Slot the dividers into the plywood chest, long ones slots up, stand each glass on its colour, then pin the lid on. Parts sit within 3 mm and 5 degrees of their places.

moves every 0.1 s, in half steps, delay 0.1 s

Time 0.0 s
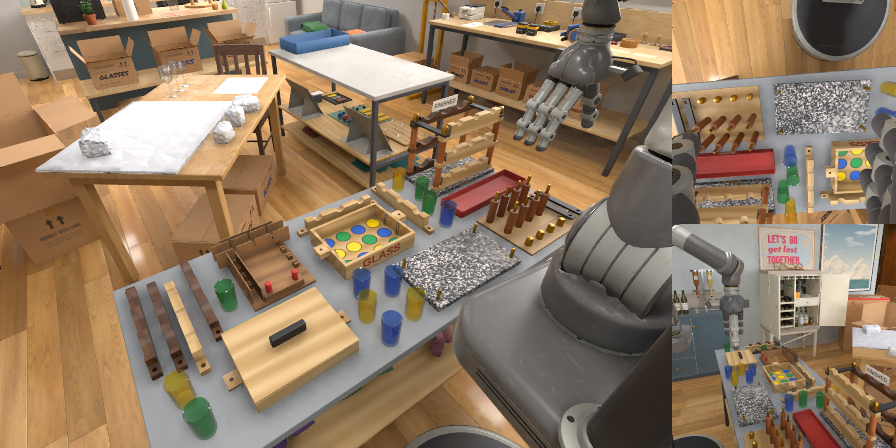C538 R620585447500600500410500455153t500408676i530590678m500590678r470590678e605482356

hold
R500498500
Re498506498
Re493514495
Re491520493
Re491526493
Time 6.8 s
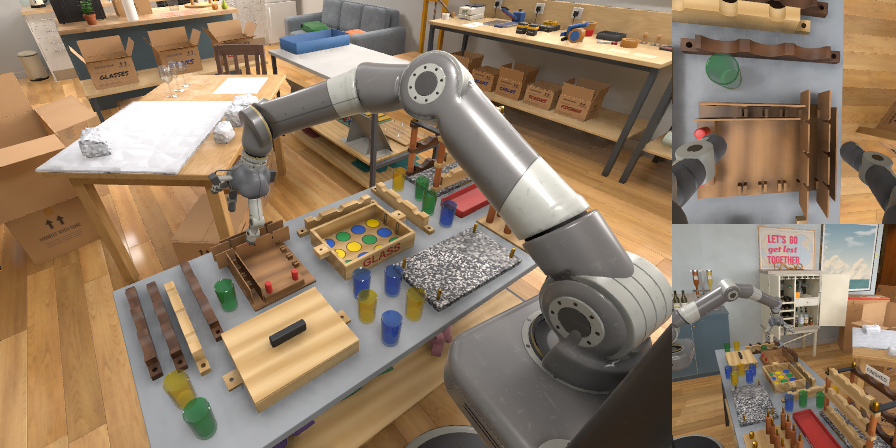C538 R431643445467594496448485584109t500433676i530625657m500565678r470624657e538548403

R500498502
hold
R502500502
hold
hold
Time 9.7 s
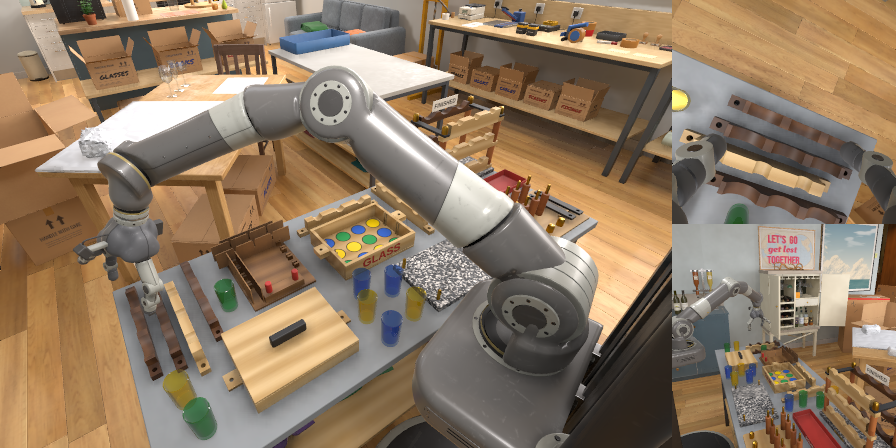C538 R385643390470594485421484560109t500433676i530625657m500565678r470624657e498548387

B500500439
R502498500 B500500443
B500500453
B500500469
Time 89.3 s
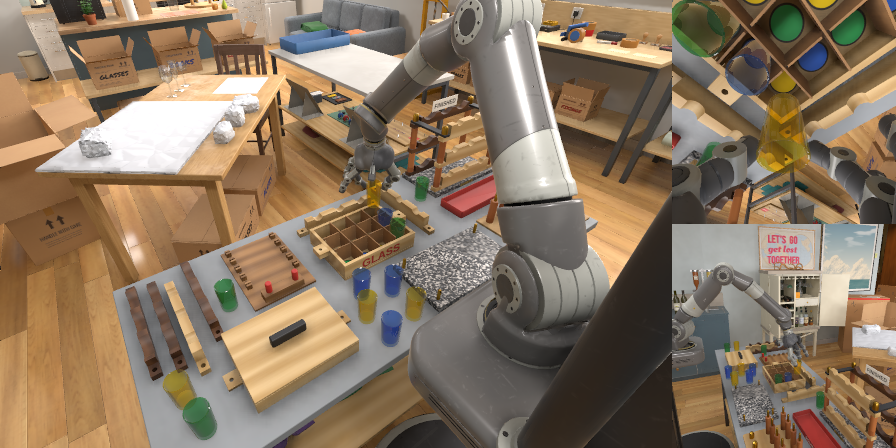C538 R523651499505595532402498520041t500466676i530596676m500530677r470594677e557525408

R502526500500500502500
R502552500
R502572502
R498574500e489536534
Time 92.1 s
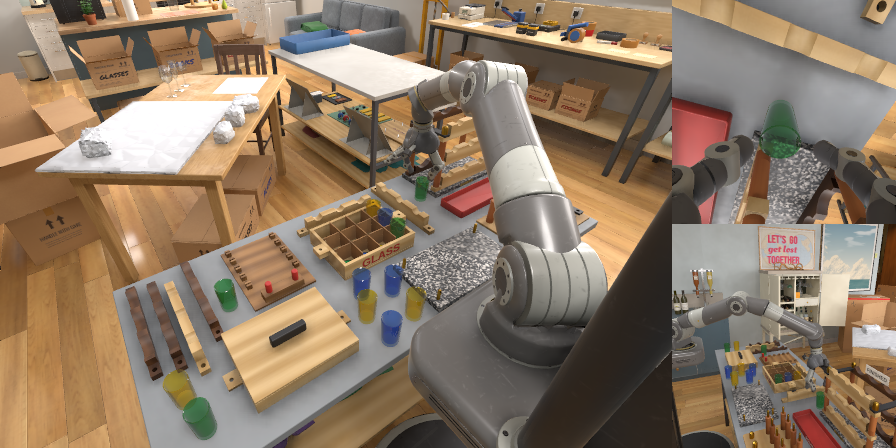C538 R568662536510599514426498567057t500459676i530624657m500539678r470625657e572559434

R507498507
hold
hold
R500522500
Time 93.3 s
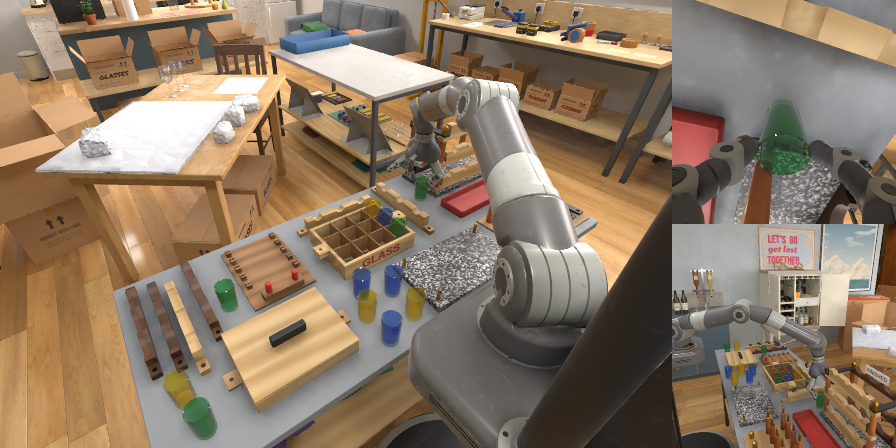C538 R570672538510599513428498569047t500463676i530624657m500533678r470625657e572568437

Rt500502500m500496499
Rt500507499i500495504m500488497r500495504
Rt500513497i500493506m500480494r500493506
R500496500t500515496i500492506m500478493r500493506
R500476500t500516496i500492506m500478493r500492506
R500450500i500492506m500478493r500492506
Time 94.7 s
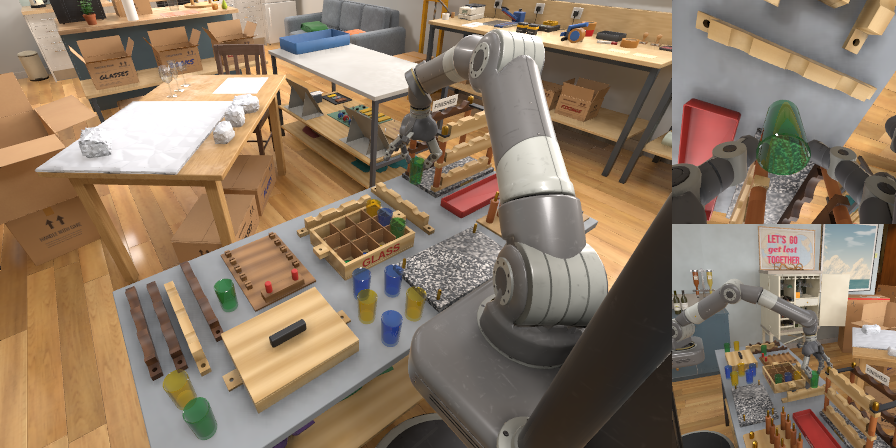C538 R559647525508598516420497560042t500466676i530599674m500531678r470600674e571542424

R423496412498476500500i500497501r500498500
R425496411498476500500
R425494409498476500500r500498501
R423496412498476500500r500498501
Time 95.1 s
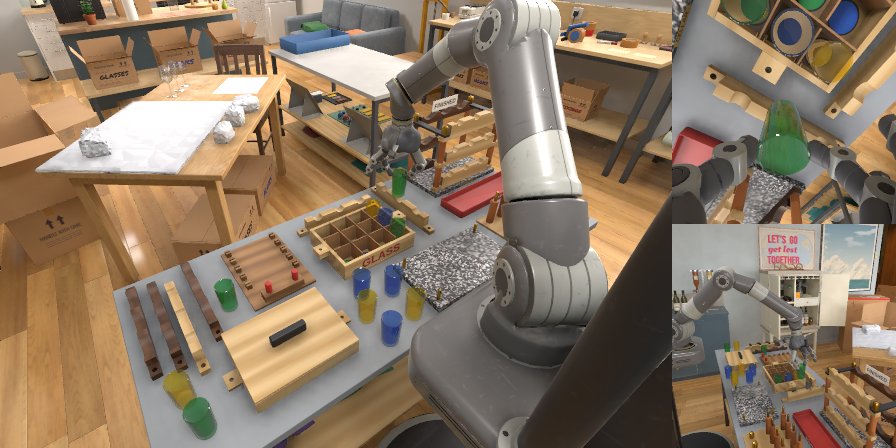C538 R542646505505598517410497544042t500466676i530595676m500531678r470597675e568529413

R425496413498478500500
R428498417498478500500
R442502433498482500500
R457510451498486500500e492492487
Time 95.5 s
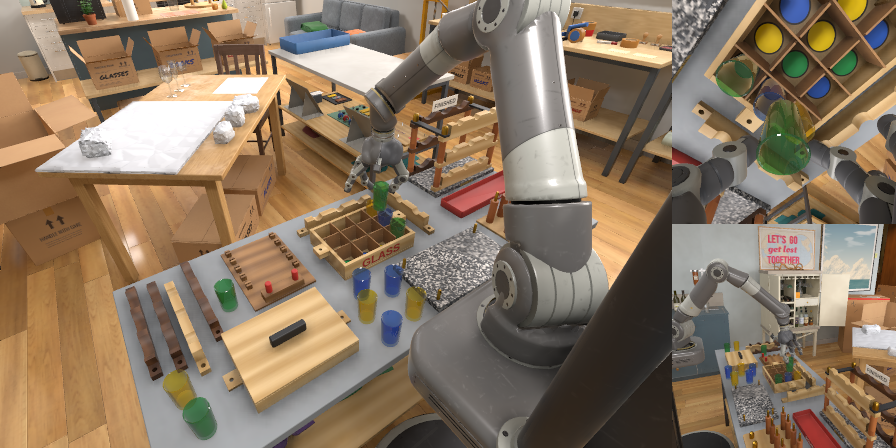C538 R525646486502598518404498527042t500466676i530594676m500531678r470595676e563520403

R476524473e496502503
R490532487500498500500e496510513
R497522494e497508510
Re500502502
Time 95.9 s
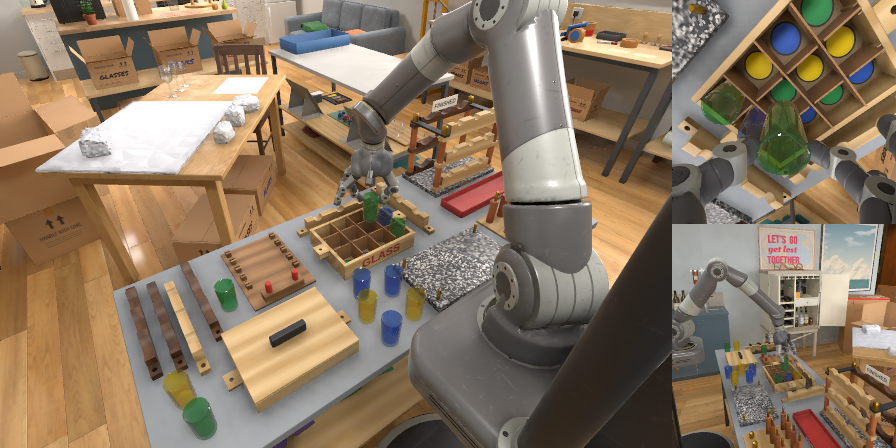C538 R519650479502598518402498520042t500466676i530594676m500531678r470595676e561520403

hold
R500498502
R498502502
R500524502498498500500
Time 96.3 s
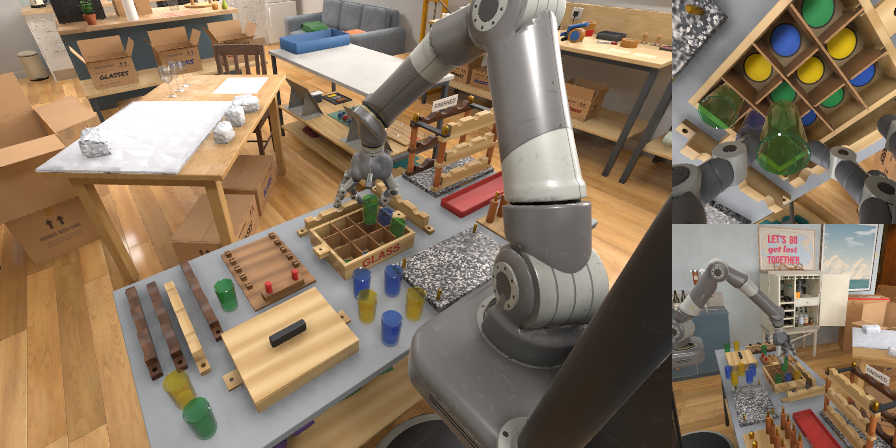C538 R519651479501598518402498520042t500466676i530594676m500531678r470595676e561521403

R500548502
R500568502
R500574498
R500556498
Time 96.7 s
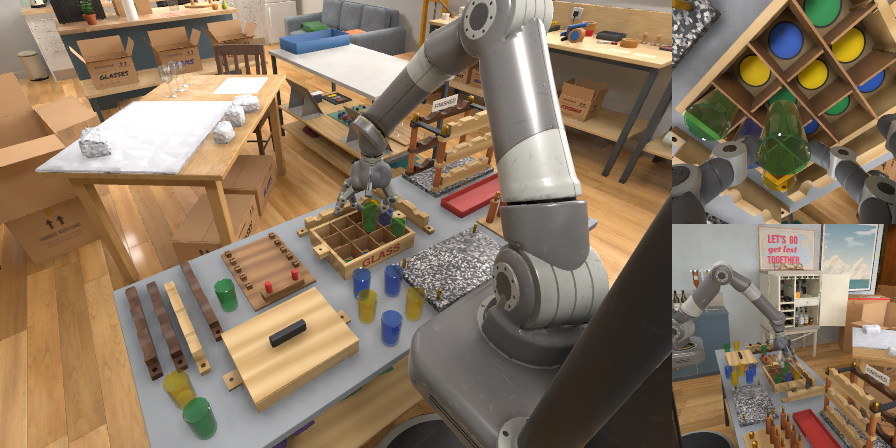C538 R519661479501599516402498519042t500466676i530594676m500531678r470595676e559525409

R500532500t500512497m500483495
R502514500t500504499m500494499
Rt500499500m500501500
R500500500t500498500m500502500
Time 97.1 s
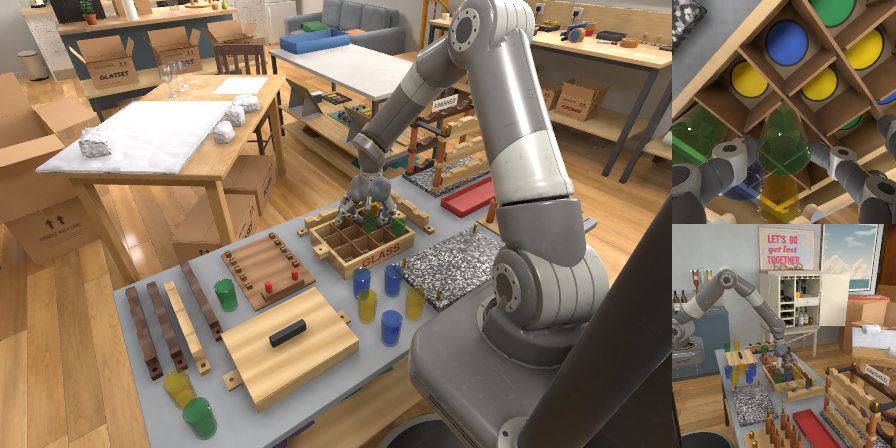C538 R519670479501599517402498519043t500466676i530594676m500531678r470595676e557529412

Rt500496500m500503500
Rt500496500m500503500
Rt500494500i500514493m500506500r500514492
Rt500496500i500517491m500505500r500519489
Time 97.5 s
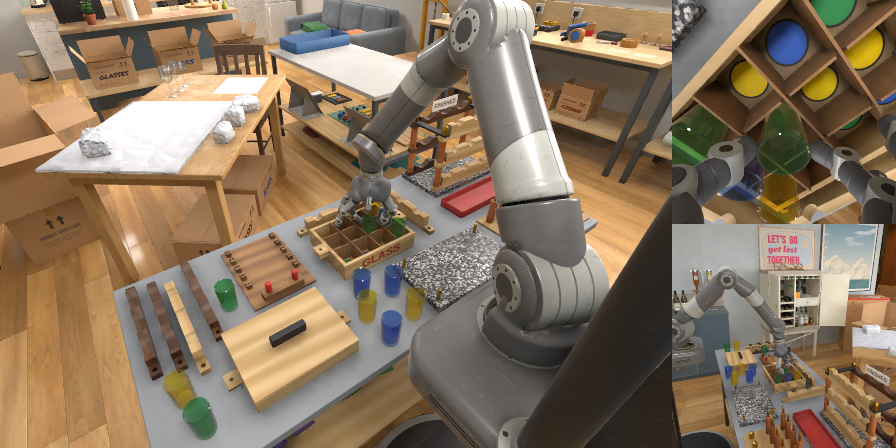C538 R519670479501599517402498519050t500462676i530595676m500535678r470595676e557529412

Rt500498500i500521488m500503500r500520488
R500496498i500517488r500517488
R499476492i500513490r500511491
R500456482i500506495r500508494
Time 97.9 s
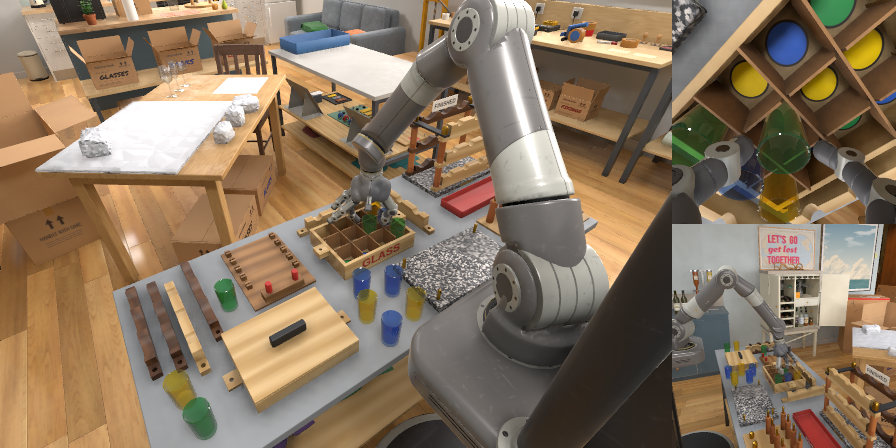C538 R519669478501599517402498519057t500459676i530619662m500539678r470618662e557529412

R495458450496502501500r500505496
R492474414494502501500i500505496
R489488390492502501500
R489496376490502501500r500502498
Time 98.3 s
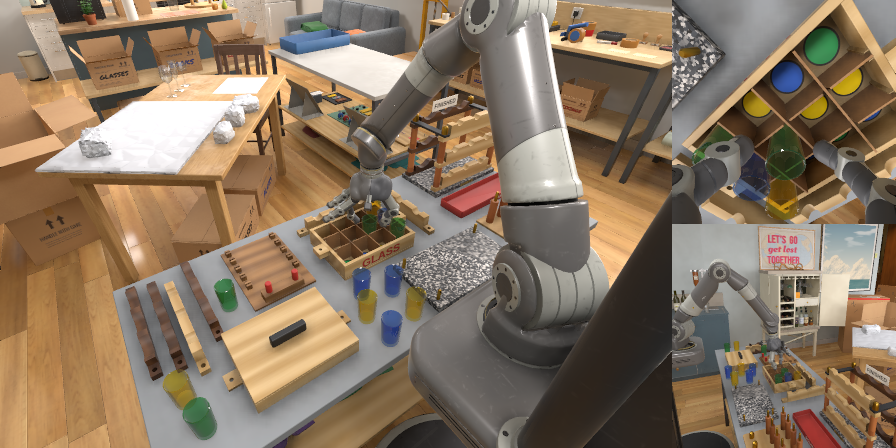C538 R517661465501599514402498520057t500459676i530623659m500539678r470623659e559521404

R488500372490502501500i500502498
R488500372490502501500
R488500372490502501500
R488500372490502501500i500503497
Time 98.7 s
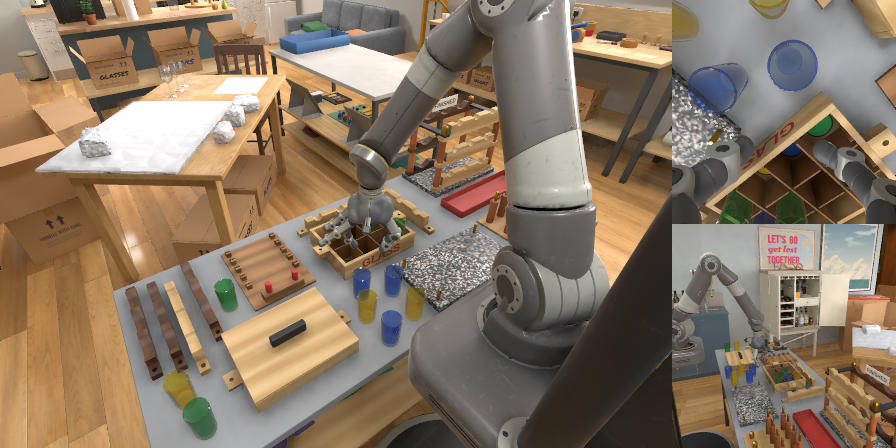C538 R515661436499600508403498522057t500459676i530623659m500539678r470623659e558513391

R489502374490502501500
R488502383490502501500
R489500407
R493500436494502501500
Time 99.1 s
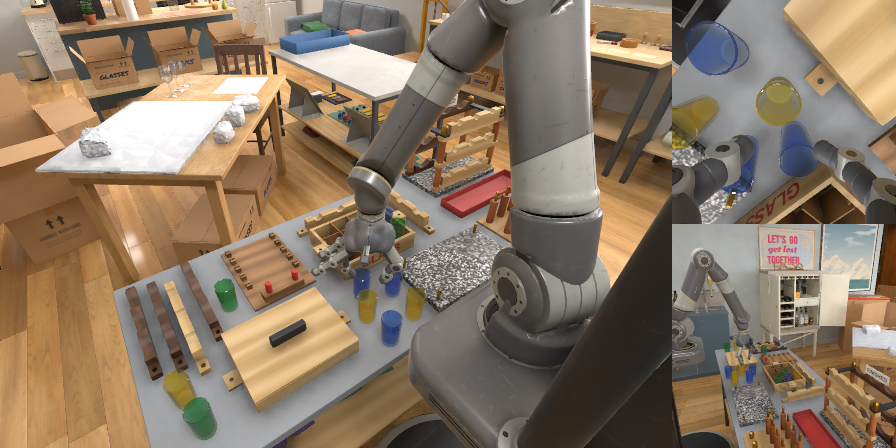C538 R512661409499600503403498524057t500459676i530623659m500539678r470623659e556508380

R496502468
R499502492
R500500500
hold
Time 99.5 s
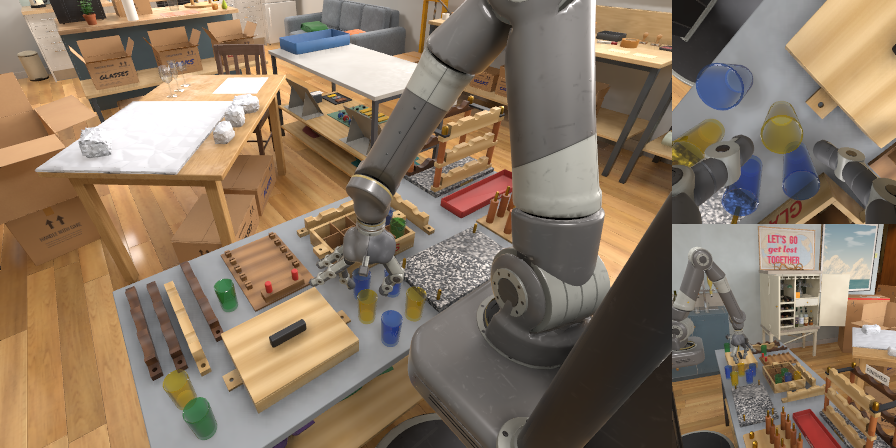C538 R512661403498600501403498525057t500459676i530622659m500539678r470623659e556507377

hold
hold
R498500500
R498500500
hold
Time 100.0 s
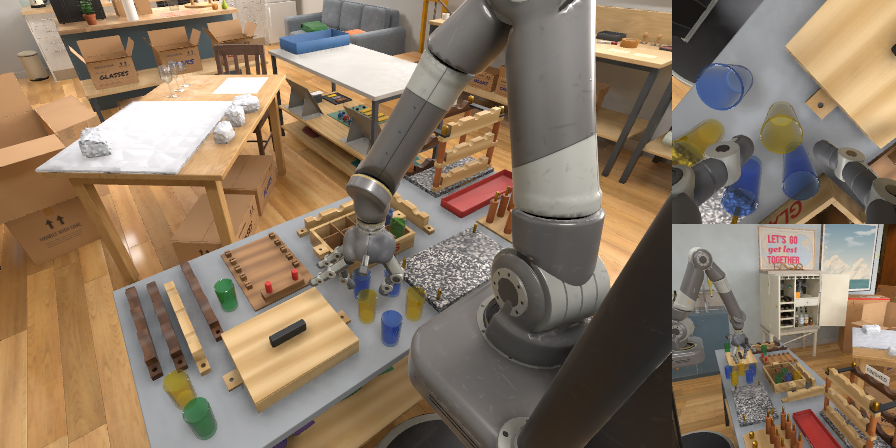C538 R512661403498600500403498525057t500459676i530622659m500539678r470623659e556507377

hold
R502522502500498502500
R502542502
R502548502
R500540500t500504500i500502498m500495500r500502498
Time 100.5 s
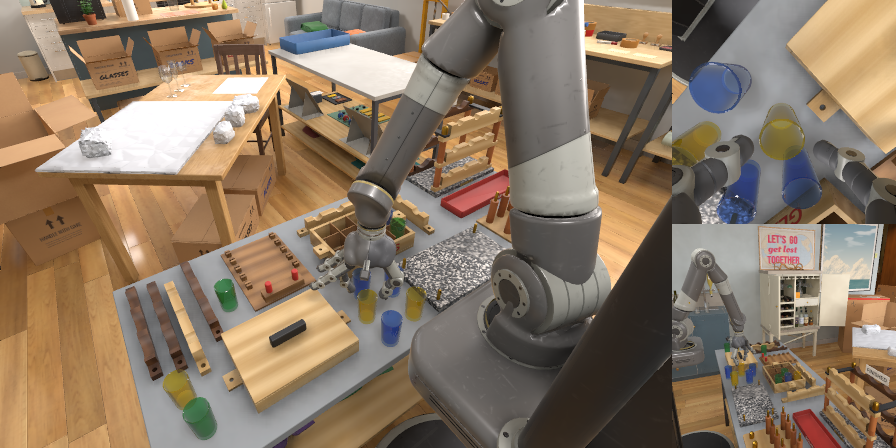C538 R512666403497600500403497524057t500459676i530622659m500539678r470623659e553509381

R500524500t500505500
Rm500495500
Rt500505500m500494500
Rt500505500m500494500
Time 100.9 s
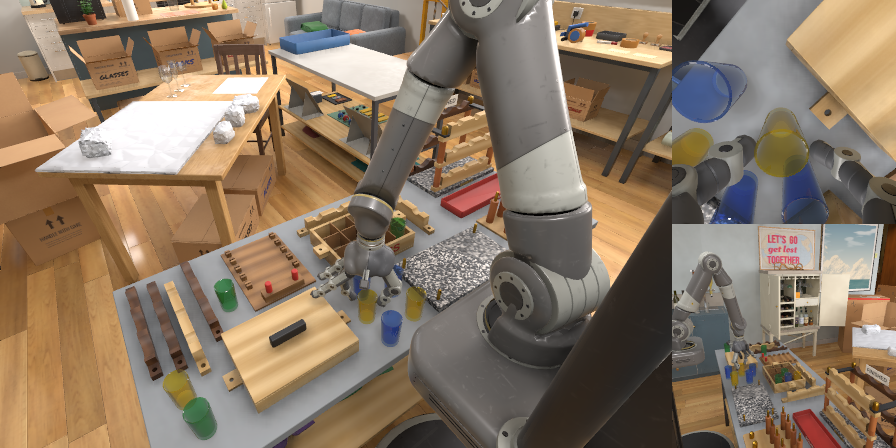C538 R512672404497600500403497524049t500462676i530622660m500534678r470622660e549512386

R500500500t500505500m500495500
Rt500503499m500495498
Rt500508498i500499500m500487496r500499500
Rt500513496i500496503m500479493r500496504
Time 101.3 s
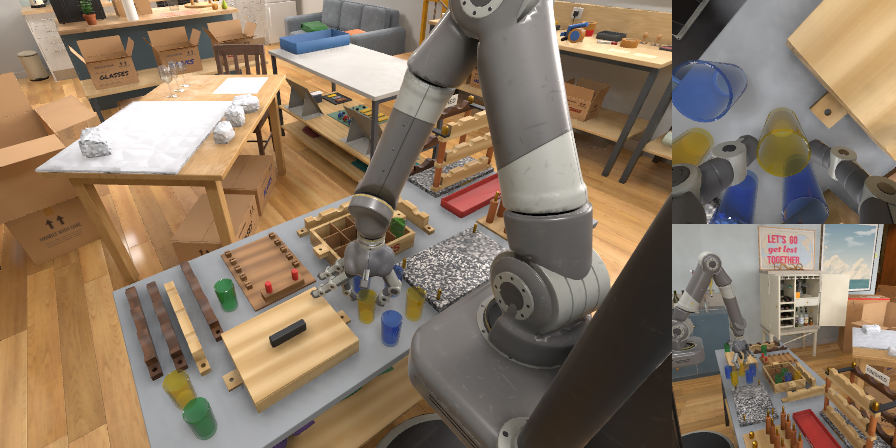C538 R512672404497600501403497524044t500465676i530621660m500531678r470622660e549512386

R500496500t500514496i500493506m500478493r500493506
R502476500t500515496i500494504m500477493r500493505
R502450500i500496503r500493505
R500420500i500496503r500493505
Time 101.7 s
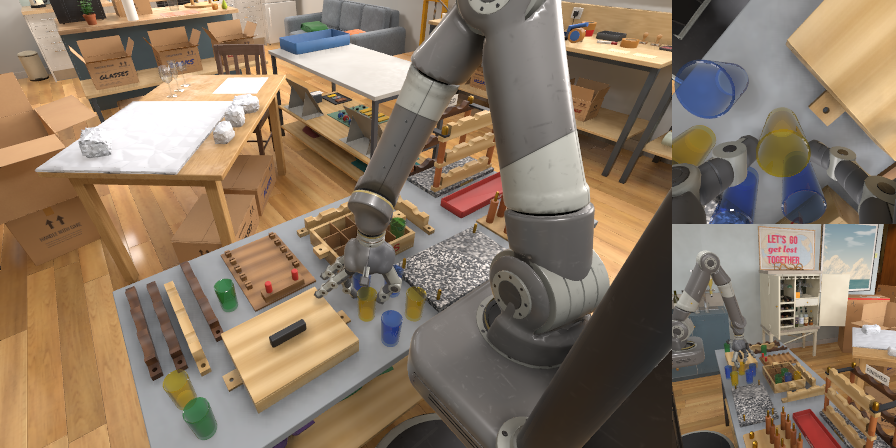C538 R512668404497600501403497524041t500466676i530612668m500530678r470613667e551511384

R501402504i500494504r500493505
R508414525i500497502
R513440553498498500500r500498501
R518470586i500499500r500501499
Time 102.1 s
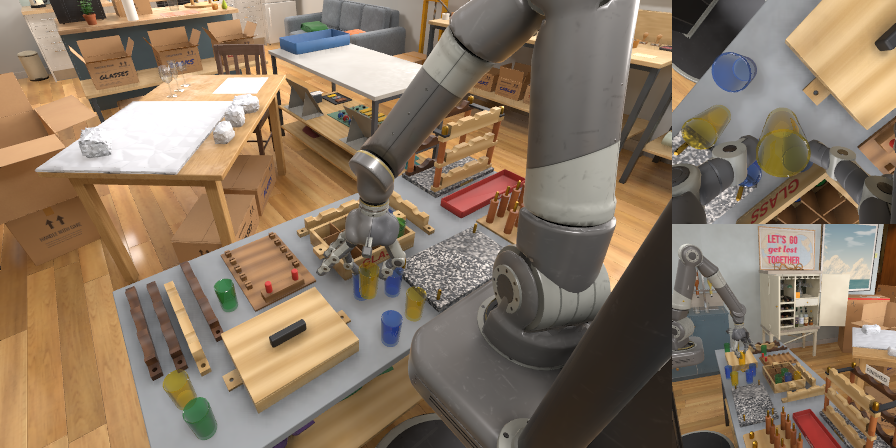C538 R513649407497600501403497523041t500466676i530607671m500530678r470606671e561503368

R525490610
R529500619500498498500i500498501e517522576
R529500619i500495503
R529500619
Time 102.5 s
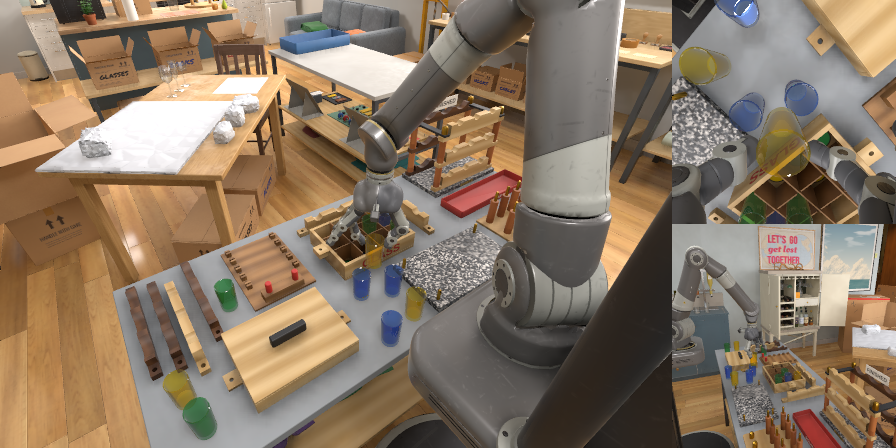C538 R519647432498600500402498522041t500466676i530606671m500530678r470603673e565506378

R528500617502498500500
R528502613
R527504605502498500500
R519514578
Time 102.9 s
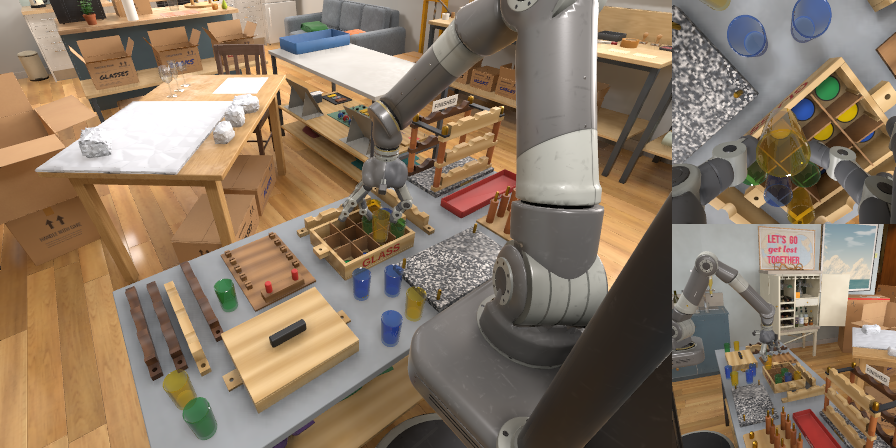C538 R525648457498600500402498521041t500466676i530601674m500530678r470603673e568513393

R511522547
R502516518
R501504504
hold
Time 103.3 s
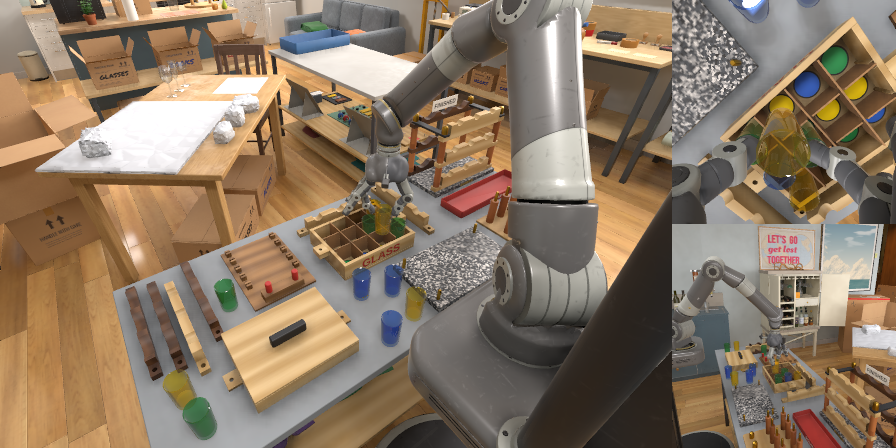C538 R527651467498600500402498520041t500466676i530601674m500530678r470603673e569519402

hold
hold
hold
R500524498
R500550498
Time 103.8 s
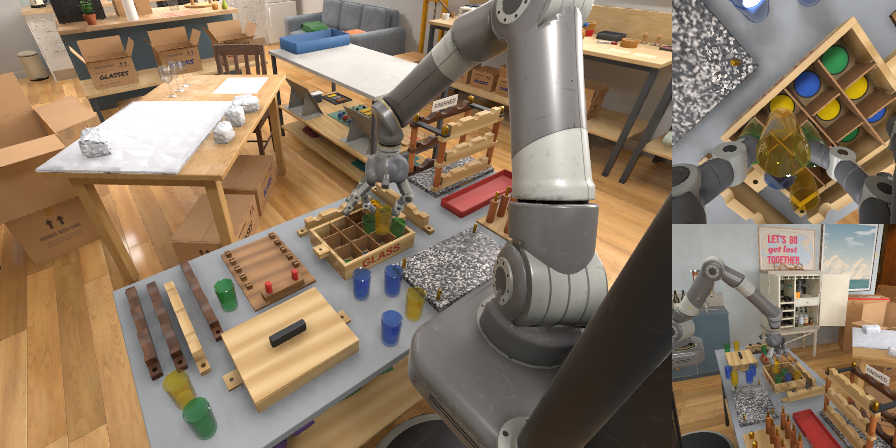C538 R527651466498600500402498520041t500466676i530601674m500530678r470603673e569519402

R500570500
R500572500
R500556498
R500532498t500511497m500483495r500504498
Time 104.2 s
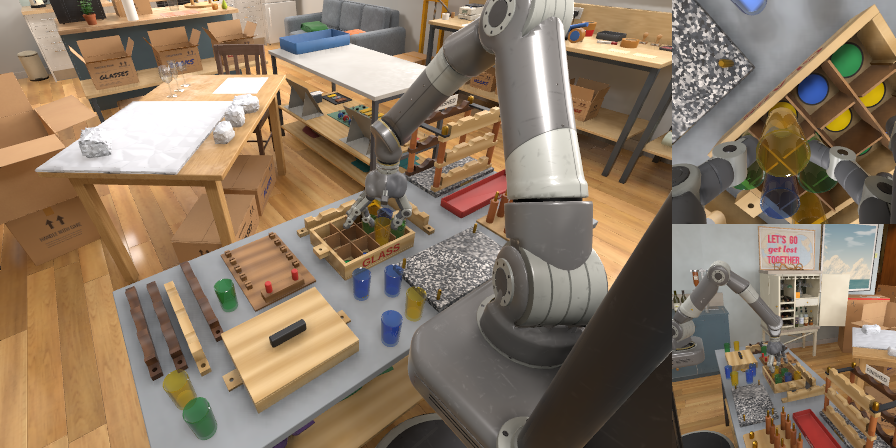C538 R527665466498600500402498520041t500466676i530601674m500530678r470603673e567525409

R500514500t500504499m500494499r500501499
R500504500t500499500m500501500r500499500
Rt500498500m500502500r500499501
Rt500497500m500503500
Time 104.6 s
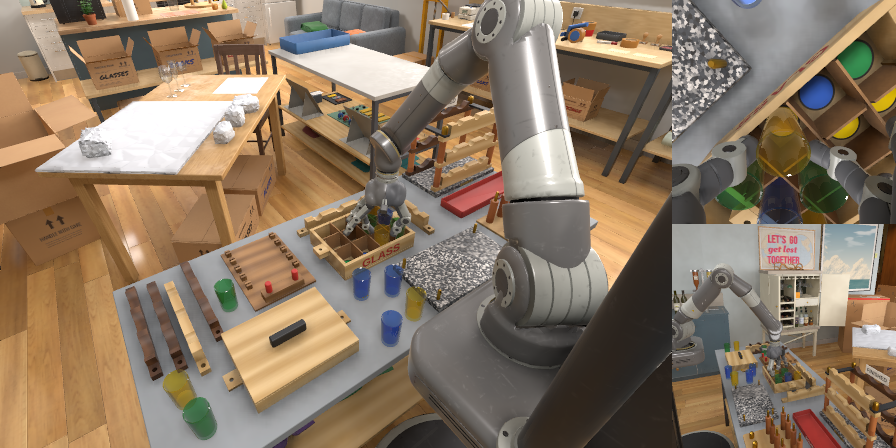C538 R527670466498600500402498520043t500465676i530601674m500531678r470604673e566527412

Rt500496500m500503500
Rt500494500i500511493m500506500r500510494
Ri500514491r500511493
Rt500498500i500514491r500510493
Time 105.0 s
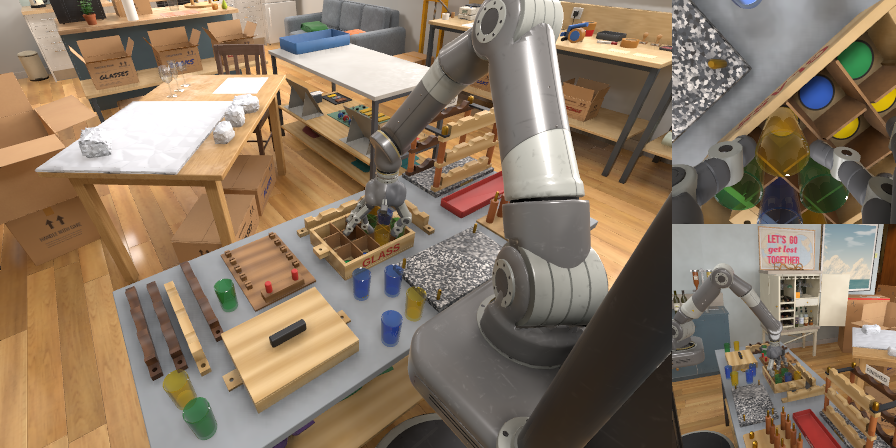C538 R527670466498600500402498520051t500461676i530603673m500535678r470605672e566527411

Ri500512491r500510493
Ri500509492r500506495
R502500500
Ri500505496r500507494
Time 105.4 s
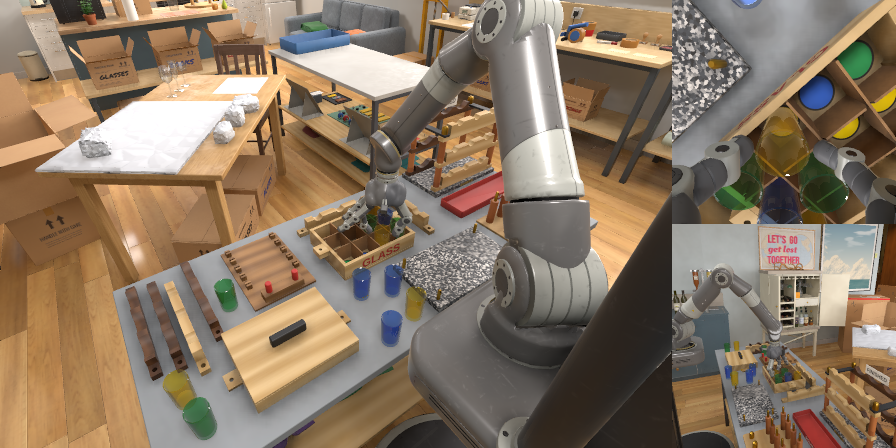C538 R527670466498600500402498520057t500459676i530618662m500539678r470617664e566527411

Ri500507494r500506495
hold
hold
R501478494500502500500
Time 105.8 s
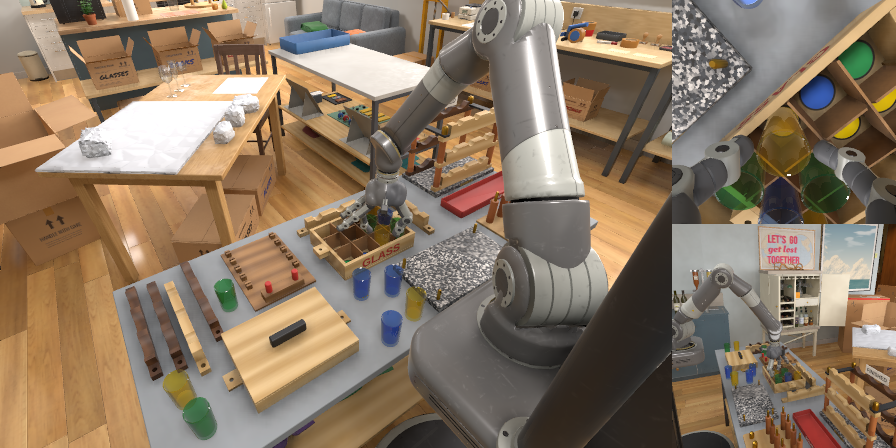C538 R527670466498600500402498520057t500459676i530623659m500539678r470624657e567527411

R502460484500504500500
R504460455500512500500
R506472426500520500500
R507484404500526500500
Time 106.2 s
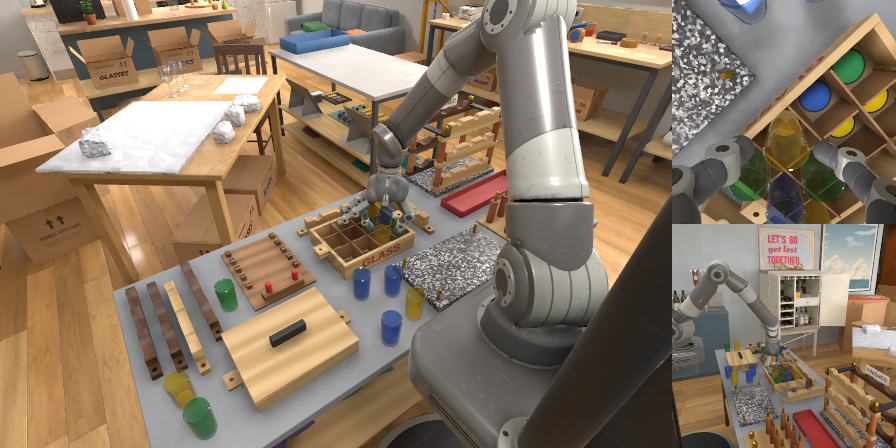C538 R528663461498600501403498525057t500459676i530625657m500539678r470625657e567521405

R509494388498530500500
R508500386498530500500
R508500396500528498500
R507500418498522498500
